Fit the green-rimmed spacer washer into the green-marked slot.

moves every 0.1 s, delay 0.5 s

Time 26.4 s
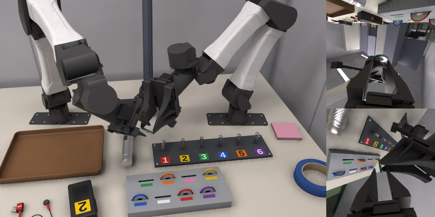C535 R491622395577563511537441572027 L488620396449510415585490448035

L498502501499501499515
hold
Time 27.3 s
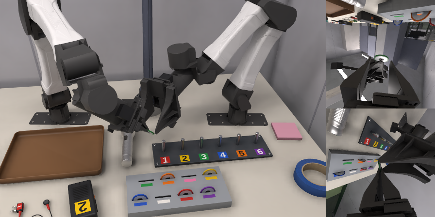C535 R491622395577563511538441571003 L488620396449510415585489448050

R502507490491489505500 L513471527
R502508488488486506500 L510482516500499502500
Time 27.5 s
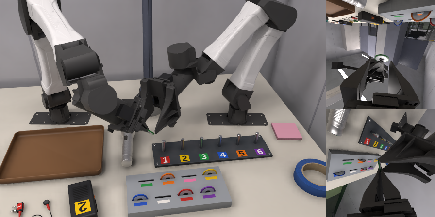C535 R491622395577563511538441571003 L488620396449510415585489448050

R501509488487486506500
R500510488486485507500 L502493502
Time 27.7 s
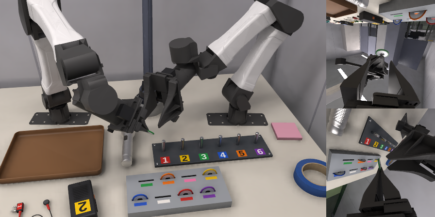C535 R491622395576564512537442572003 L491617401449511415585490448050

R501510488486485507500
R502509488486485507500
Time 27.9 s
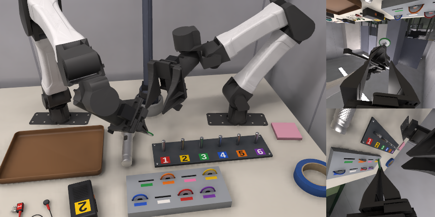C535 R490623394574566513535446577003 L493611407449511415585490448050

R501509488486485506500
R501509488486485506500
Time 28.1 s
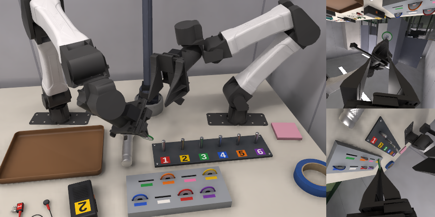C535 R491624392571569514529454584003 L495609410449511415585490448050

R501509488486485507500
R502509487486485506500
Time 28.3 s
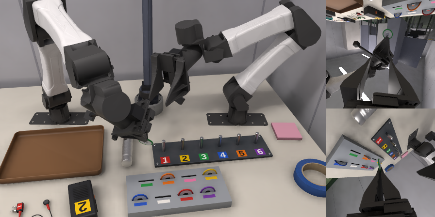C535 R490626389566574514522463590003 L495609410449511415585490448050

R504510485485485505500
R502515488488488505500
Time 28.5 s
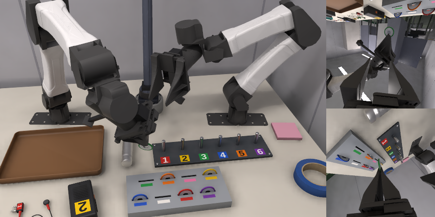C535 R490628387562577513515472595003 L495609410449511415585490448050

R500523492492491504500
R498526496496494503500
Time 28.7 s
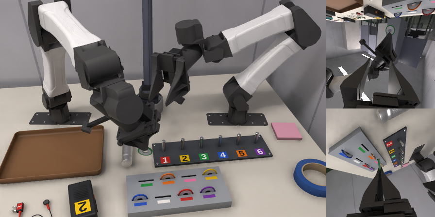C535 R490629385558581511506482598003 L495609410449511415585490448050

R498523500499497503500
R499517501
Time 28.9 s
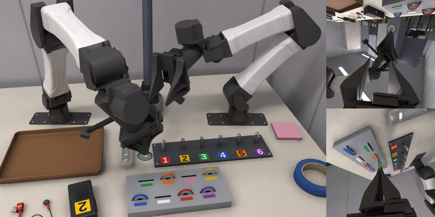C535 R490631382553584508494494600003 L495609410449511415585490448050

hold
hold
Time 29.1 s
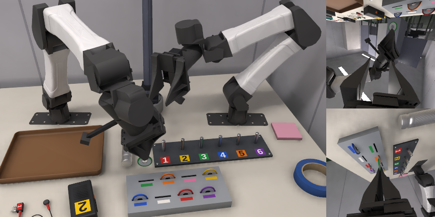C535 R491633381551586507489499599003 L495609410449511415585490448050

hold
R501511500500500503500 L501495501
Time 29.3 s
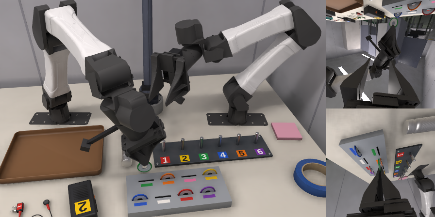C535 R490638380550587506486501599003 L495609410449511415585490448050

R503514501500501504500
R504516501499501505500
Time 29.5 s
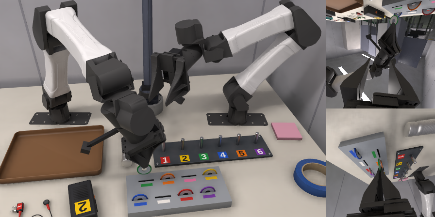C535 R490639380549587506486501599003 L495609410449511415585490448050

R504515501499501505500
R503513500499501504500
R502511500
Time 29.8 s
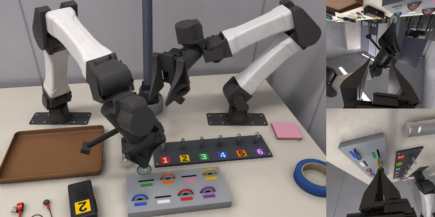C535 R490639380549587506486501599003 L495609410449511415585490448050

hold
hold
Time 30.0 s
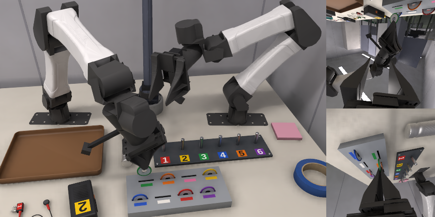C535 R490640380548588506487500599003 L495609410449511415585490448050

hold
R500509502
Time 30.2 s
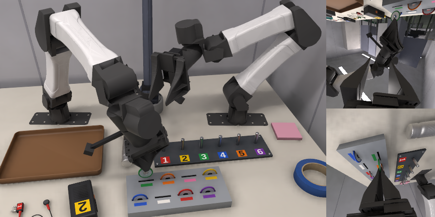C535 R491642380545589505487501599003 L495609410449511415585490448050

R500511502501501503500
R499511502
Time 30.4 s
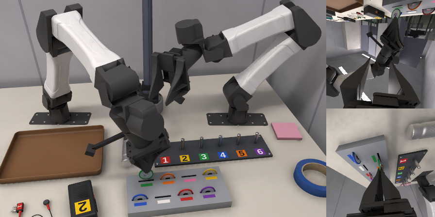C535 R491643380544590504488502599003 L495609410449511415585490448050

R500510501
R499509501501500502500
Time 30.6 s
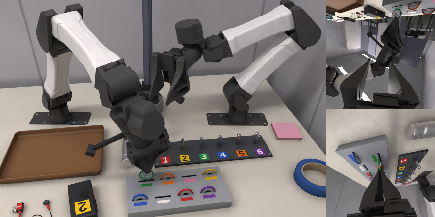C535 R492643380545589504488502599003 L495609410449511415585490448050

R498511501
R498512501501500503500
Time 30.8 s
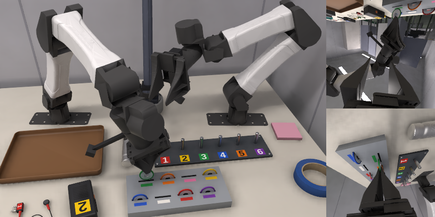C535 R492644380544590504488502599003 L495609410449511415585490448050

R499512501501500503500
R499511500501500503500
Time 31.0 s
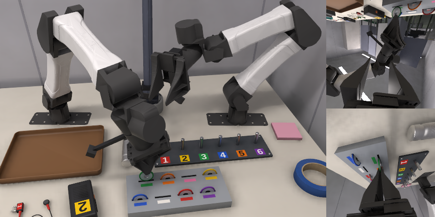C535 R491645380543590504488501599003 L495609410449511415585490448050

hold
R500505500
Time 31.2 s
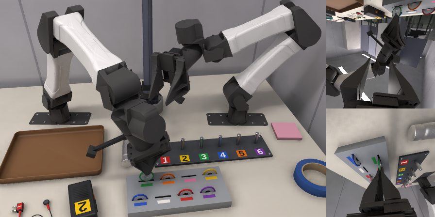C535 R491645380543590504488501599003 L495609410449511415585490448050

hold
hold
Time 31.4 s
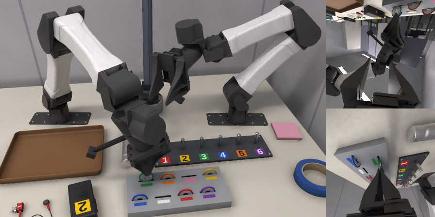C535 R491646380542590504488501599003 L495609410449511415585490448050

R500507500
R501510500499500502500
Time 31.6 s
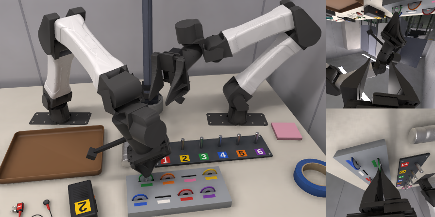C535 R491647380541591505488500599003 L495609410449511415585490448050

R502512500
R501513500498500501500
R500514499498500501500
R500513499
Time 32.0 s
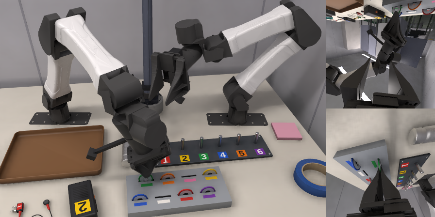C535 R491647380541591505488500599003 L495609410449511415585490448050

hold
hold
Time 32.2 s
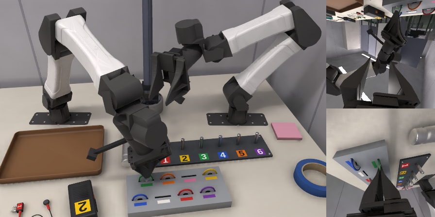C535 R491648380541591504488501599003 L495609410449511415585490448050

R500508500499500501518
R500505500500500501500
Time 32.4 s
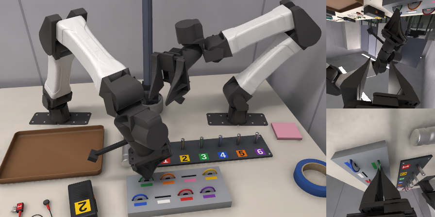C535 R492649380541591504488501599003 L495609410449511415585490448050

R500504500
R500503500
R501496500
R500487500
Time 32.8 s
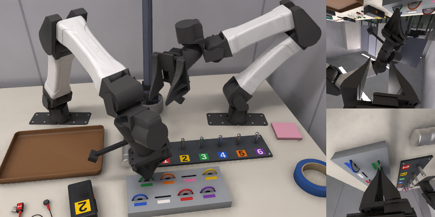C535 R492650380541591504488501599003 L495609410449511415585490448050

R496470497499500500500
R492457495498500498500
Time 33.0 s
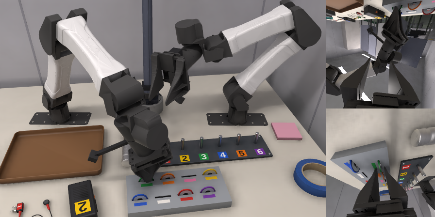C535 R492649380541591504488501599021 L495609410449511415585490448050

R485450495
R479450495
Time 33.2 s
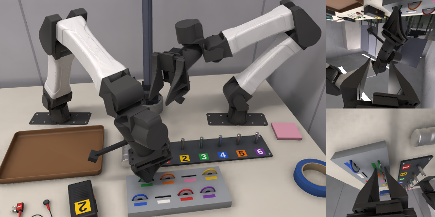C535 R492649380541591504488501599021 L495609410449511415585490448050

R481458495
R488469497
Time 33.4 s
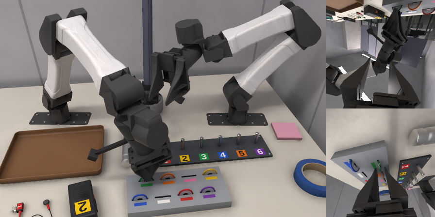C535 R491648381541591505488500599021 L495609410449511415585490448050

R494481499
hold
